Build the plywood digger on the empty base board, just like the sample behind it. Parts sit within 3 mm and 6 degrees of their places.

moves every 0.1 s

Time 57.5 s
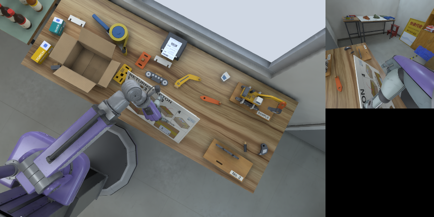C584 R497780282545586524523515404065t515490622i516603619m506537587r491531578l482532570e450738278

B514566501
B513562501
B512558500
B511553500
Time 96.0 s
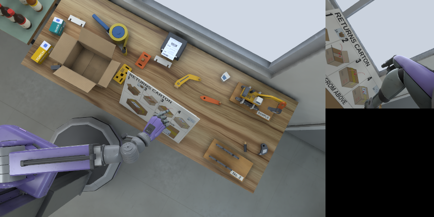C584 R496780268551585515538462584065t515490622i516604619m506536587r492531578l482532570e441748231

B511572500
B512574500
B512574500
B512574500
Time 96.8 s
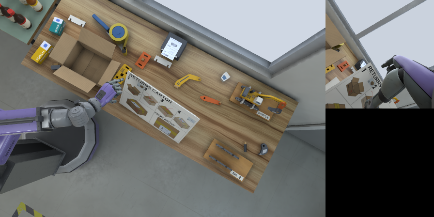C584 R443780305551585515538462584065t515490622i516604619m506536587r492531578l482532570e388748267

B511568500
B511566500
B510563500
B509559500
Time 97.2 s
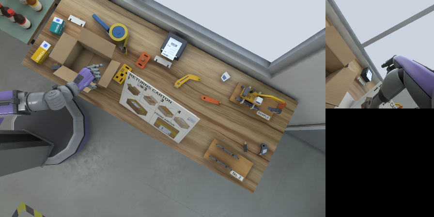C584 R420780321551585515538462584065t515490622i516604619m506536587r492531578l482532570e365748284

B509556500
B509553500
B508548499
B507543499
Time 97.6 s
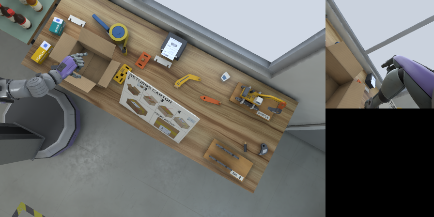C584 R402780333551585515538462584065t515490622i516604619m506536587r492531578l482532570e346748297

B506538500
B505533500
B504528500
B504522500
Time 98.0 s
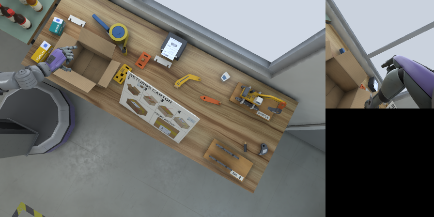C584 R391780341551585515538462584065t515490622i516604619m506536587r492531578l482532570e334748305

B503516500
B502510500
B500505500
hold
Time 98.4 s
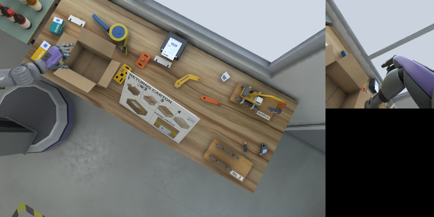C584 R388780343551585515538462584065t515490622i516604619m506536587r492531578l482532570e330748308

hold
hold
hold
R497502507500499501500t500501499i500499500
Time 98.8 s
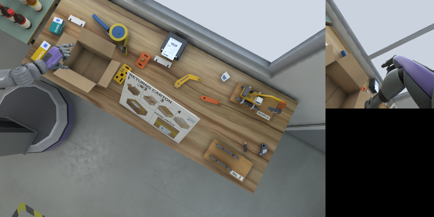C584 R388780343551585515538462584064t515491622i516603619m506536587r492531578l482532570e330748308

R495504516500499502500t500505499i500496501
R492506529501498502500t500508500i500493502
R488506540502497502500t499510500i499491502
R486507548502496503500t499509500i499490502
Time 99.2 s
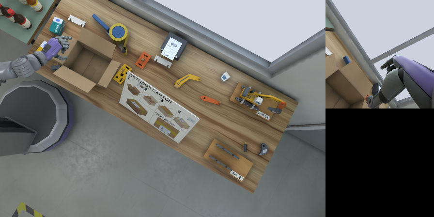C584 R384782356548586518537462585051t515500622i515595621m506536587r492531578l482532570e328749316

R485509550502495503500t500510494i500490495
R485513551502495504500t500511487i500489489
R485516550501496505500t501509487i501490485
R486520549500497506500i501491489
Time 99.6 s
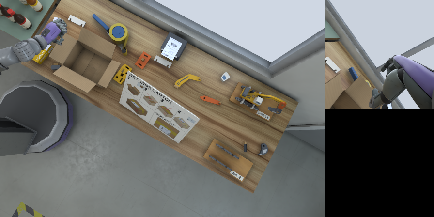C584 R378789378541589521534463587031t516513610i516581609m506536587r492531578l482532570e327752331

R487523546500497507500t501506495i501496494
R488526543499497508500t500503498i500501500
R489530542498497508500t500506499i501496499m500499499r500500499l501500499
R490533540497498508500t500501499i500500499m501500500r499500500l500500501
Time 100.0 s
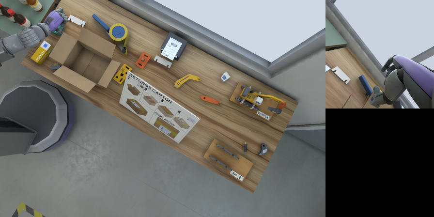C584 R372801396530593520534469589023t516518607i517577606m506536586r492531578l482532570e328759346

R490535538496499509500t500502499i500498499l500500501
R490537535496499510500m500500501
R491540533495500510500
R492541531494500509500
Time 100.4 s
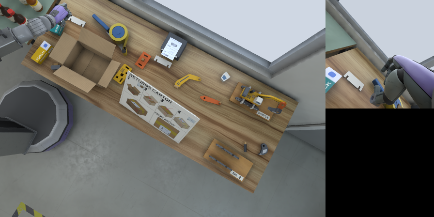C584 R368817411517598513538481591022t516519606i516577605m506536587r491531578l481532571e331768361

R493543529494501509500r501500500
R494544526494501508500
R495545523493502508500
R495545519493502507500
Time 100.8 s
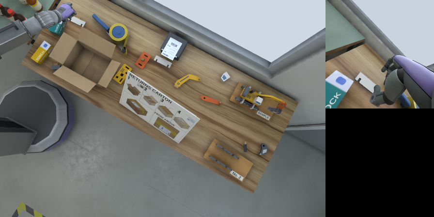C584 R365837421505600504541495591022t516519606i516577605m506536587r492531579l482532571e335781376

R496543515494503506500
R497535509495502505500
R499525505497502503500
R499513502498501502500
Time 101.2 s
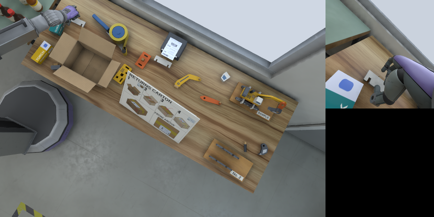C584 R364850425499600497544503590022t516519606i516577605m506536587r492531579l482532571e337792384

R499505500
R500501499
hold
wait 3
R499500500
